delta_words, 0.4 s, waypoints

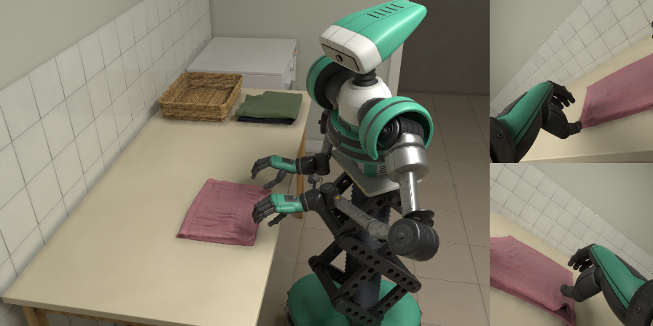R 18 963 1473, -70 71 5, -70 -70 14, 41, tips 15 18 124, 21 75 125, 4 75 125, -13 76 122, -28 78 109. L 22 965 1256, -60 80 3, 80 60 4, 41, tips 15 -19 125, 21 -75 126, 4 -75 125, -13 -76 121, -27 -77 109. Base. Camera 1046, -2 52 86, 100 4 0

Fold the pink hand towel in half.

R left 108 up 2 near 56 tipaway 1 ccw 22 tipright 11t500500499i500500500m500500500r500500500l500500500 L left 17 up 6 near 5 tipaway 5 ccw 21 tipright 13 close 1t500500500i500500500m500500500r500500500l500500500 B500500500
